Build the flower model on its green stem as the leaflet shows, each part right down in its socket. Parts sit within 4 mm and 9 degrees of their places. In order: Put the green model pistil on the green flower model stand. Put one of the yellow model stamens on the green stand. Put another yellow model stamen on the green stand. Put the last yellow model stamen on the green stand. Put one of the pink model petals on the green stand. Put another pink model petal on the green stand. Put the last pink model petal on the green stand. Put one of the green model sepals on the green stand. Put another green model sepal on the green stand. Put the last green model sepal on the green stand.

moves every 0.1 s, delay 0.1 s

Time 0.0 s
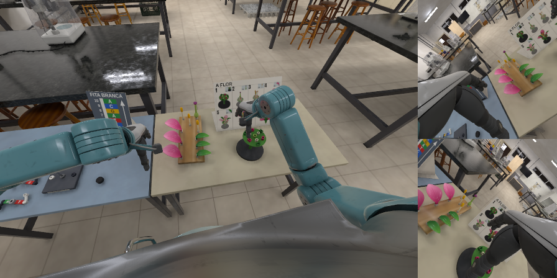C553 R535614354500600500477500597096t515488623i521606624m504606625e575603279 L452602315500600500523500403096t515512623i521394624m504394625e388563265 E487553

hold
B502498496
B508493486
B517485473
B525477460
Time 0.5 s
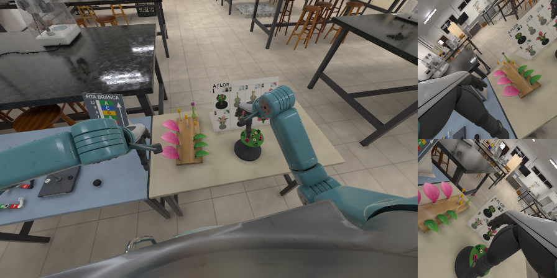C553 R535613354500600500477500597096t515488623i521606624m504606625e576603280 L452602315500600500523500403096t515512623i521394624m504394625e389563267 E487553

B531470448
B536465438
B540461432
B542459428
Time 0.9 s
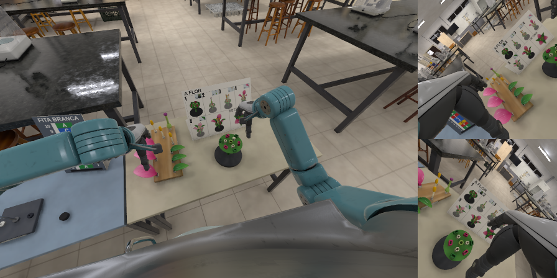C553 R535614354500600500477500597096t515488623i521606624m504606625e576603279 L452602315500600500523500403096t515512623i521394624m504394625e389563266 E487553

B543458426
B543458426
B540460430
B536464437
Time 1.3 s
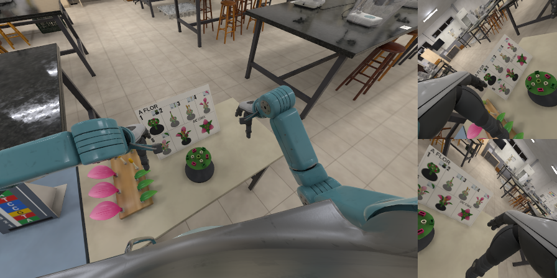C553 R535614353500600500477500597096t515488623i521606624m504606625e573603277 L452602315500600500523500403096t515512623i521394624m504394625e386563259 E487553

B532469446
B526475456
B519483468
B511491482
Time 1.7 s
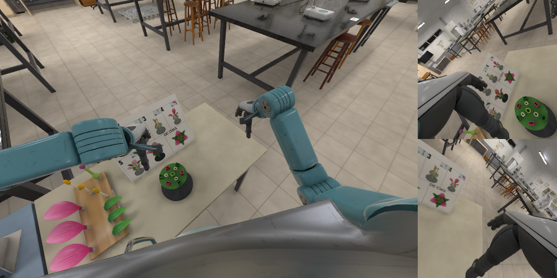C554 R535614353500600500477500597096t515488623i521606624m504606625e575603278 L451602314500600500523500403096t515512623i521394624m504394625e388563265 E487553

hold
hold
hold
hold
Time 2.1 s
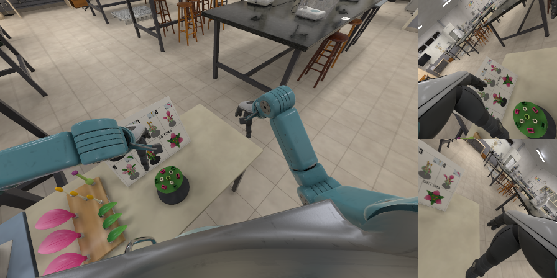C553 R535614354500600500477500597096t515488623i521606624m504606625e576603279 L452602315500600500523500403096t515512623i521394624m504394625e389563266 E487553

hold
hold
hold
R507497500503501500500 L493503500500499500500t500499500i500501500m500502500
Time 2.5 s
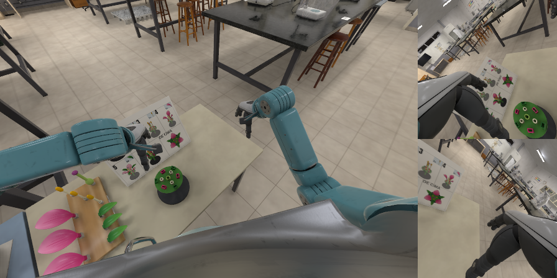C553 R535614354500600500477500597096t515488623i521606624m504606625e575603279 L452602315500600500523500403096t515512623i521394624m504394625e388563266 E487553

R517493500506502501500 L485506501500498500500t500493501i500507501m500507500
R530487500510504502500 L473510501501496500500t500489501i500512501m500512500
R542482500514505503500 L463514501501495500500t500485501i500514501m500512500
R551479500518506503500 L456518501501494500500t500487500i500512500m500512500
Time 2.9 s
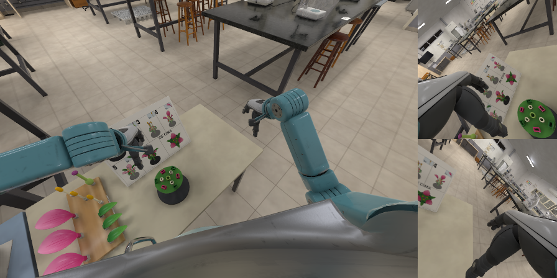C553 R547609354498599514482486597096t515488623i521606624m504606625e583603271 L441606315500600501528500404080t515501624i521407626m504405625e382563257 E487553

R555478501520507503500 L452519502501494501500t500488500i500511500m500512500
R553479501519507502500 L449520502501493501500t500487500i500511500m500512500e481491467
R547481501518506501500 L448521502502493501500t500487500i500511500m500512500e483490468
R535486500513505500500 L447521503502493500500t500489500i500512500m500512500
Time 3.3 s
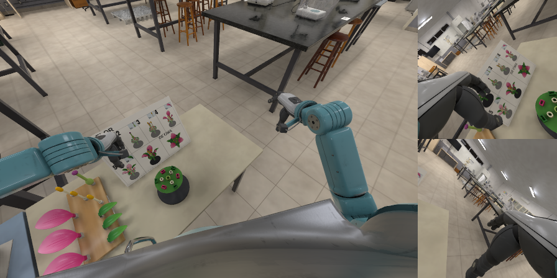C553 R568600356497591541492459591096t515488623i521606624m504606625e594603256 L420614316499600502537503407050t515485625i521421626m504420625e374560243 E487553

R523491500508503500500 L448521502501493500500t500492500i500505500m500507500
R511496501504502500500 L448520503501492501500t500498500i500505500m500505500
L448521502501493501500t500497500m500503500
L447521502501493501500i500504499
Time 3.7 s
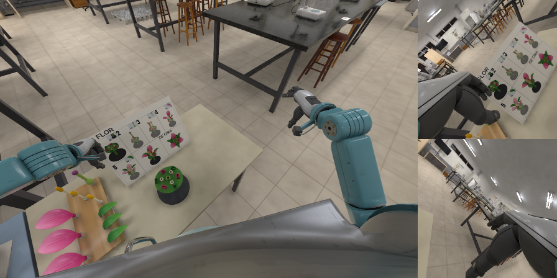C553 R575597356498588548495452588096t515488623i521606624m504606625e595603252 L398623317498600503546504411035t515479625i521429626m504428625e371558234 E487553

R499500500 L447521502502493501500t500491498i500507498m500504499
L448521503502493501500t500499500i500501500m500501500
L448521503501493501500i500498501e499499497
L450521502501493501500e500500500
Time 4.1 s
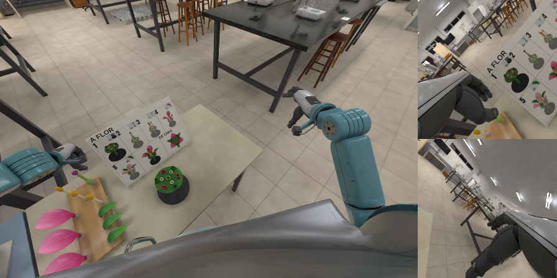C553 R574597356498588548495452588096t515488623i521606624m504606625e595603252 L376632318497600505555506417029t515475624i521431625m504430625e370557230 E487553

L453520502501493501500
L460521501501494501500
L468522501501495501500
L478521501
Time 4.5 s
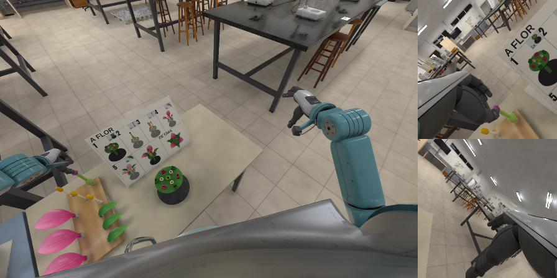C553 R574597356498588548495452588096t515488623i521606624m504606625e595603252 L359641319496600506562507422031t515476624i521430626m504430625e371560232 E487553

L486519501501498500500
L494515501
L498510500
hold
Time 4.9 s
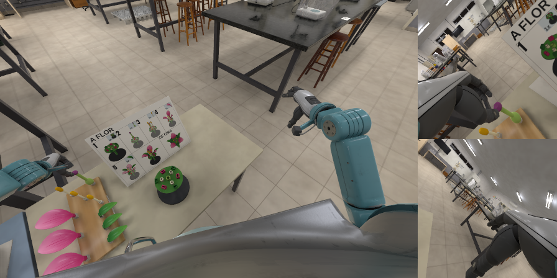C553 R574597356498588547495452588096t515488623i521606624m504606625e595603252 L355647319496600506563508423031t515476624i521430626m504430625e373563234 E487553

L500502500
hold
L500500500
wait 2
L500505500
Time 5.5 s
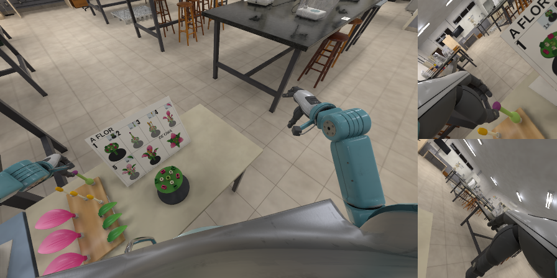C553 R574597356498588547495452588096t515488623i521606624m504606625e595603252 L355648319495600506563508423031t515476624i521430626m504430625e373564234 E487553

L500511500
L500516500
L500518500500500501500
L500519500
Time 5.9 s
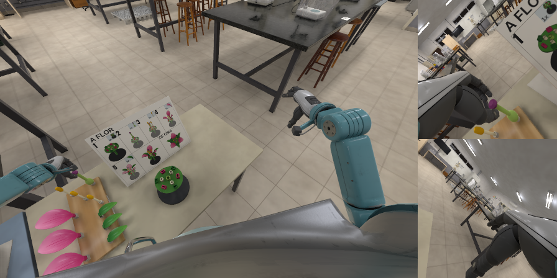C553 R574597356498588547495452588096t515488623i521606624m504606625e595603252 L355654319495600506563508423031t515476624i521430626m504430625e375567236 E487553

L500520500
L500517500
L500514499
L500507500
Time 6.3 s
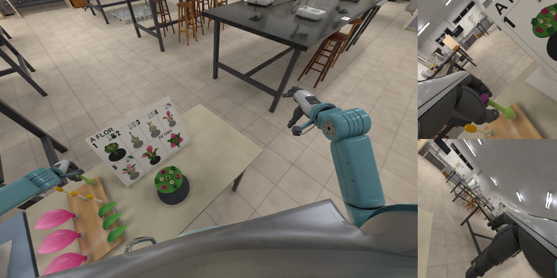C553 R574597356498588547495452588096t515488623i521606624m504606625e595603252 L355661319495600506563508423031t515476624i521430626m504430625e378572238 E487553

L500502500
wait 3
Lt500497500i500504500m500503500
Lt500495500i500506500m500505500
Lt500495500i500506500m500505500
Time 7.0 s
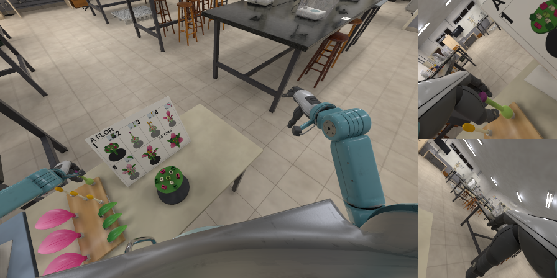C553 R574597356498588547495452588096t515488623i521606624m504606625e595603252 L355662319495600506563508423028t515475624i521432626m504432625e378572238 E487553

Lt500495500i500506500m500505500
Lt500496500i500506500m500505500
Lt500496500i500506500m500505500
Lt500496500i500506500m500505500
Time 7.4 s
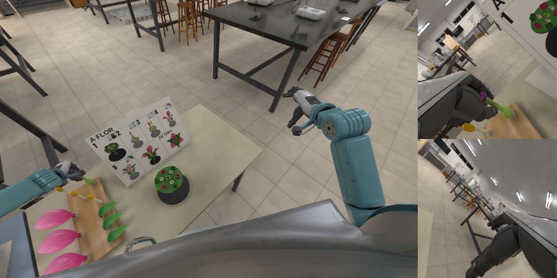C553 R574597356498588547495452588096t515488623i521606624m504606625e595603252 L355662319495600506563508423014t516469624i521440626m504439625e378572238 E487553

Lt500495500i500507500m500505500
Lt500495500i500507500m500505500
Lt499500500i500502499m500505500
Lm500505500
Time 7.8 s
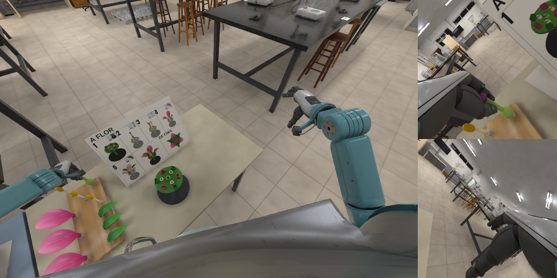C553 R574597356498588548495452588096t515488623i521606624m504606625e595603252 L355661319495600506563508423007t515466625i521444627m504444626e378572238 E487553

Lt500495499i500507498m500500499
Lt501490497i499509498m500500499
Lt502488497i499510498m500500499
L500500500
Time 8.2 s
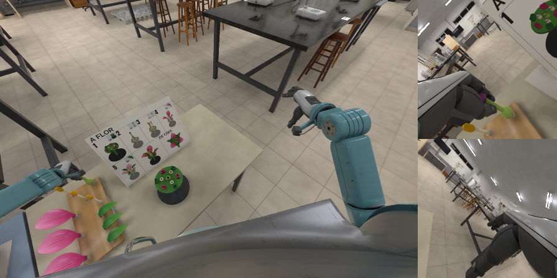C553 R574597356498588548495452588096t515488623i521606624m504606625e595603252 L355661319495600506563508423005t514466625i521445627m504446625e378572238 E487553

L500496500t502490498
L500491500
L499483501e492487497
L501476501
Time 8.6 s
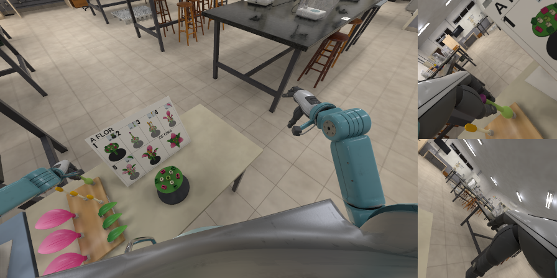C553 R574597356498588547495452588096t515488623i521606624m504606625e595603252 L355658319495600506563508423005t513466625i521447627m504447624e377570238 E487553

L510472499500504500500t504490497i499507497
L521473497500509500500t504493498i499506498m500499500
L537473497500516500500
L552475496500522500500
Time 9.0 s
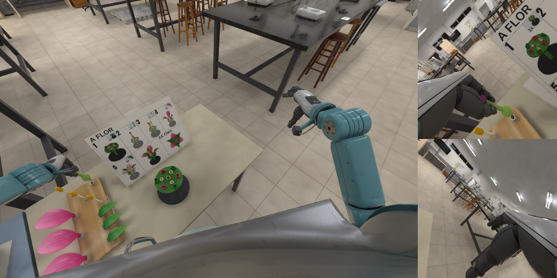C553 R574597356498588548495452588096t515488623i521606624m504606625e595603252 L364646318495600507553509416006t514468625i521448626m504446624e372562232 E487553

L561476496499525500500i500504499
L564477496499527499500
L566477497499528499500t503489497i500505498e497489500
L567478498500528499500t503489497m500501500e498490505
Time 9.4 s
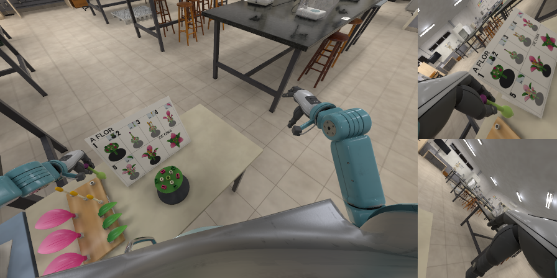C553 R574597356498588548495452588096t515488623i521606624m504606625e595603252 L390636317498600508518508402006t515467625i522446627m504446624e370557229 E487553

L567479498500528499500t503488497i499507498
L567481498500529499500i499509497
L567481498500530499500t502490497
L568482499499530500500
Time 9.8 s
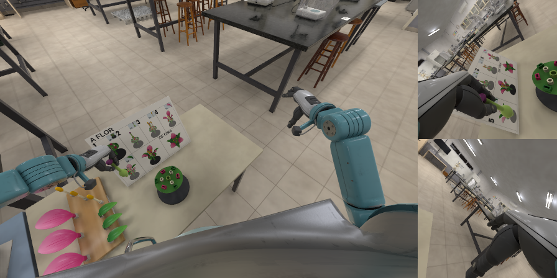C553 R574597356498588547495452588096t515488623i521606624m504606625e595603252 L418628316501600508476508403004t515465625i522446627m504447624e370556234 E487553

L568483500499530500500t503491497
L567486500500530499500t503492498i498508497e512498538
L561492501500527499500m500499500
L552499501500523500500
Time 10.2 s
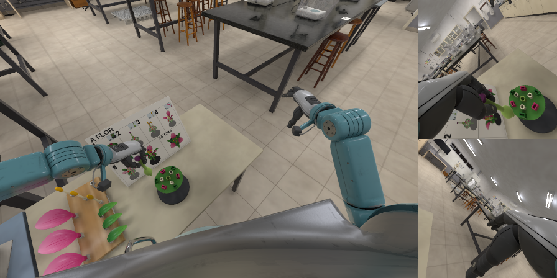C553 R574597356498588547495452588096t515488623i521606624m504606625e595603252 L446622316504600507439508421005t514466625i522446627m504447624e375556249 E487553

L536510500500515500500i499507498
L520517500500508499500t503493498
L507518500
L501513500
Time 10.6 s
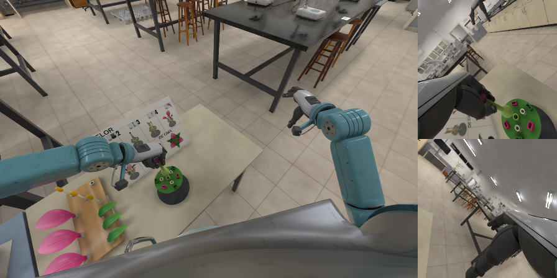C553 R574597356498588547495452588096t515488623i521606624m504606625e595603252 L456628316506600506428508431006t515466625i521446627m504446624e380559256 E487553

L500507500500500500500
hold
hold
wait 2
L500500500500500501500
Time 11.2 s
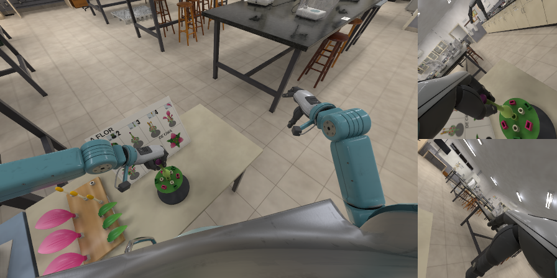C553 R574597356498588547495452588096t515488623i521606624m504606625e595603252 L456630316506600505428508431006t515467625i521446627m504446624e381560256 E487553

L501501500499500503500
L502502500499500504500
L502504500499500504500
L502507500
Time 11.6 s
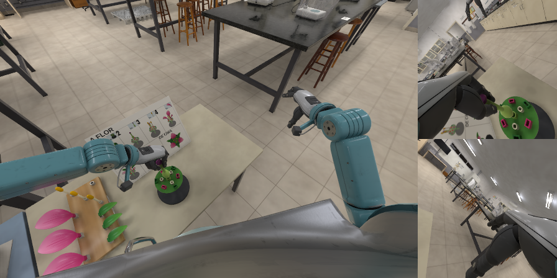C553 R574597356498588547495452588096t515488623i521606624m504606625e595603252 L456630316501600504427504431006t515467625i521446627m504446624e381561257 E487553

L501510500
L500511500
L500510499
L500506500
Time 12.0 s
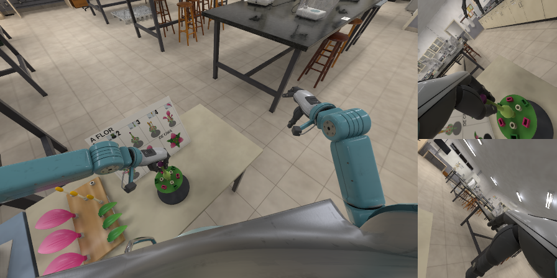C553 R574597356498588547495452588096t515488623i521606624m504606625e595603252 L457635316500600504427503431006t515467625i521446627m504446624e383563258 E487553

L500502500
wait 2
Lt501496499i500503499
Lt500501500i500499500
Lm500499500
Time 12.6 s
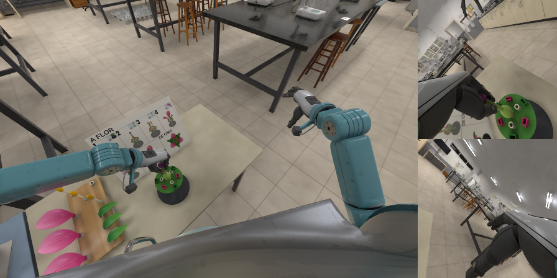C553 R574597356498588547495452588096t515488623i521606624m504606625e595603252 L457635316500600504427503431006t515467625i521446627m504446624e383563258 E487553

Lt500502500i500499500m500498500
Lt500502500i500498500m500497500
Lt500503500i500497500m500496500
Lt500507499i499489499m500491500
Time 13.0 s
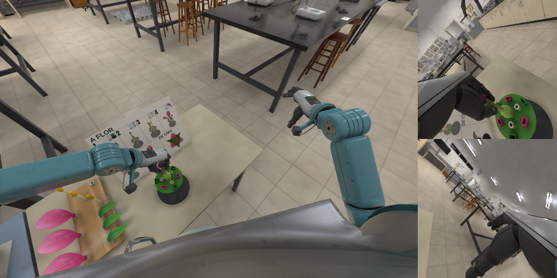C553 R574597356498588547495452588096t515488623i521606624m504606625e595603252 L457635316500600504427503431010t515469625i521444627m504444624e383563258 E487553

Lt500510499i499485499m500486501
Lt500509500i500486499m500487501
Lt500504500
Li500497500
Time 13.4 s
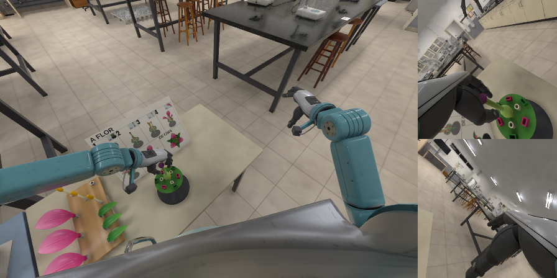C553 R574597356498588547495452588096t515488623i521606624m504606625e595603252 L457635316500600504427503431035t515479625i521429626m504429625e383563258 E487553

hold
hold
hold
L500497500
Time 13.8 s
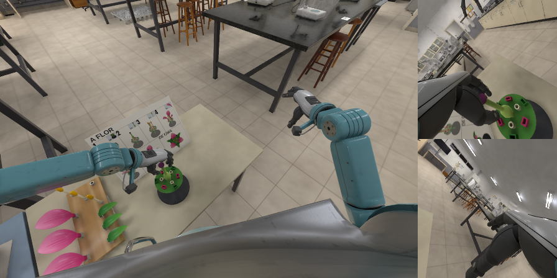C553 R574597356498588547495452588096t515488623i521606624m504606625e595603252 L457635316500600504427503431037t515479624i521427626m504428625e383563258 E487553

L499493499
L498483499
L498472499
L492466498498500501500
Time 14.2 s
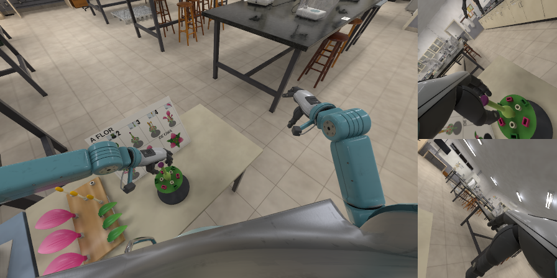C553 R574597356498588547495452588096t515488623i521606624m504606625e595603252 L456632316500600504427503431037t515479624i521427626m504428625e382562258 E487553

L482467496497501502500e488472495
L467476494495502503500
L452490492492503504500
L443504491490503503500
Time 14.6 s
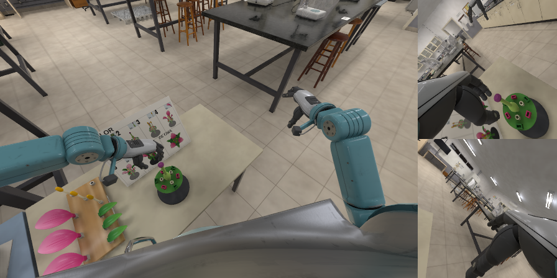C553 R574597356498588548495452588096t515488623i521606624m504606625e595603252 L446619313497600499426497433037t515479624i521427626m504428625e375549252 E487553

L440515491490503502500
L440522489491504500500
L441527487493504498500
L441529486496503497500
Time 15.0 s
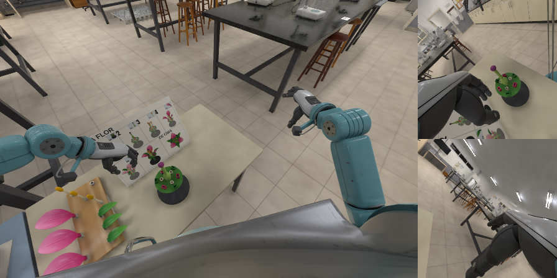C553 R574597356498588548495452588096t515488623i521606624m504606625e595603252 L421625308495599486423487437037t515479624i521427626m504428625e371549243 E487553

L441529484498503496500
L442529484502502495500
L442529484506500496500e498510483
L444530485509499497500e500511485
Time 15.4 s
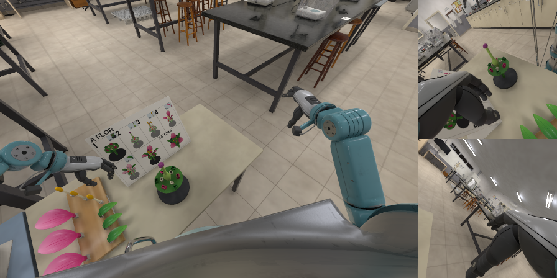C553 R574597356498588547495452588096t515488623i521606624m504606625e595603252 L397637302502599485421492440037t515479624i521427626m504428625e370554234 E487553

L449531486511498499500e502514487
L460531489510498501500e504517493
L473529493508499502500e505517499
L487523497505500501500
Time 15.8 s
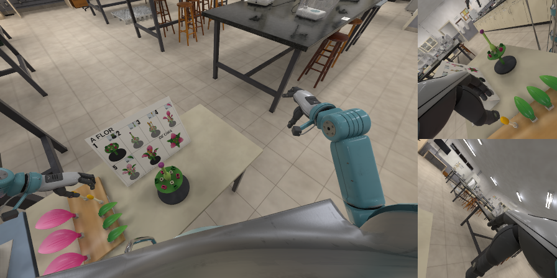C553 R574597356498588548495452588096t515488623i521606624m504606625e595603252 L379649297504600498422501437037t515479624i521427626m504428625e371559232 E487553

L495516499
L499509500
hold
L501501500
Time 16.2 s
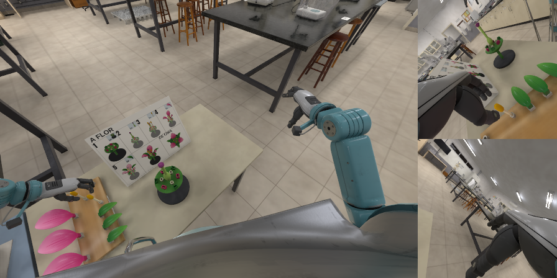C553 R574597356498588547495452588096t515488623i521606624m504606625e595603252 L375656297503600502422504437037t515479624i521427626m504428625e373564233 E487553

hold
hold
L500508500t500496500i500504500m500503500
L500515500500499500500t501496500i500503500m500501500
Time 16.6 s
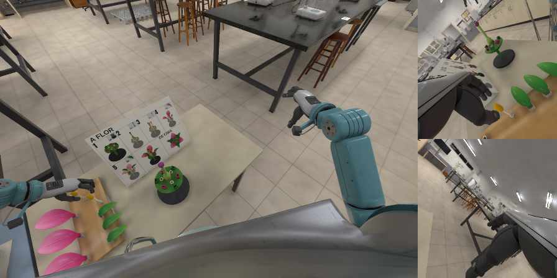C553 R574597356498588548495452588096t515488623i521606624m504606625e595603252 L375656297503600502422503437037t515479624i521427626m504428625e373564233 E487553

L500519500t501492499i500506499m500502500
L499518500t500499500i500502500
L500512500t500496499i500504499m500502499
Lt500502500i500499500m500502500
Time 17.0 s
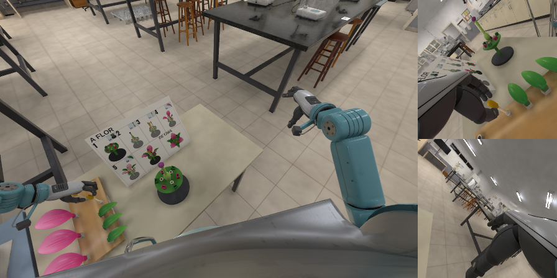C553 R574597356498588547495452588096t515488623i521606624m504606625e595603252 L375663297503600502423503436027t515473624i521433625m504430625e376569236 E487553

hold
hold
Lt500497500i500504500m500504500
Lm500505500
Li500505500m500505500
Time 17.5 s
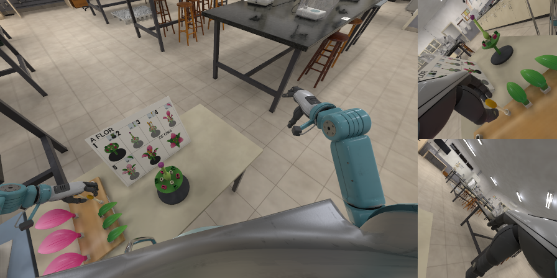C553 R574597356498588547495452588096t515488623i521606624m504606625e595603252 L375664297503600502423503436024t515473624i521434625m504434625e376570236 E487553

Lt500497500i500504500m500505500
Li500504500m500505500
Lt500497500i500505500m500505500
Lt500497500i500505500m500505500
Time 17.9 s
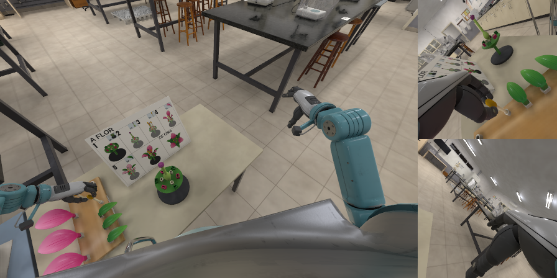C553 R574597356498588547495452588096t515488623i521606624m504606625e595603252 L375664297503600502423503436015t516470624i521439625m504440625e376570236 E487553

Lt500497500i500505500m500505500
Lt500502500i501500500m500505500
Lm500505500
Lt500496499i500503499m500500499
